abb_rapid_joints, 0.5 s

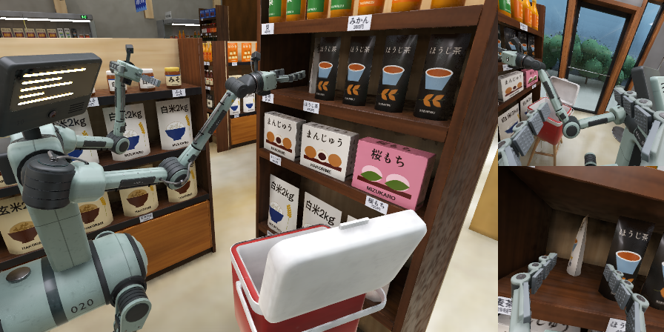R joints 69 -17 16 79 -8 -49 163, 855 -173 1233, 99 3 11, 3 -100 0, 92. L joints 61 33 -1 117 -62 79 19, 402 82 1230, 2 -100 -7, -91 -5 42, 116. Torso joints 287. Camera 98 -938 1332, 55 74 -40, 80 -60 -1
T_ROB_R: MoveAbsJ [69.5,-17.0,16.0,79.0,-7.5,-49.0,162.9], vmax, fine, tool0;
T_ROB_R: g_MoveTo 91.5;
T_ROB_L: MoveAbsJ [60.8,32.8,-0.6,117.4,-62.2,78.9,19.5], vmax, fine, tool0;
T_ROB_L: g_MoveTo 116.0;
Set_torso [287.2];

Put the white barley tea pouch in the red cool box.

T_ROB_R: MoveAbsJ [75.7,-12.9,16.3,61.7,-5.0,-40.0,164.3], vmax, fine, tool0;
T_ROB_R: g_MoveTo 64.6;
T_ROB_L: MoveAbsJ [60.6,32.8,-0.5,117.5,-62.2,79.0,19.4], vmax, fine, tool0;
Set_torso [288.1];
